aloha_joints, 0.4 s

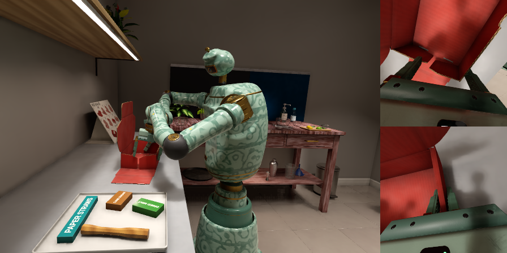R joints 105 33 -115 124 75 -89 132, 479 -127 33, 49 -3 -87, -7 -100 -1, 17. L joints 71 29 -64 116 113 -138 43, 459 110 66, 18 1 -98, -98 -9 -18, 102. Torso joints 272. Base. Camera 384 1104 384, -12 -98 -17, -99 11 5
[1.242, 0.509, -1.123, 2.030, 1.969, -2.411, 0.742, 0.93, 1.834, 0.576, -2.014, 2.172, 1.316, -1.547, 2.311, 0.16, 0.272, 0.000, 0.000, 0.000]

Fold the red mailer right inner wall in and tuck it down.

[1.226, 0.501, -1.122, 1.986, 1.989, -2.402, 0.713, 0.92, 1.845, 0.590, -2.015, 2.179, 1.325, -1.553, 2.301, 0.15, 0.271, 0.000, 0.000, 0.000]
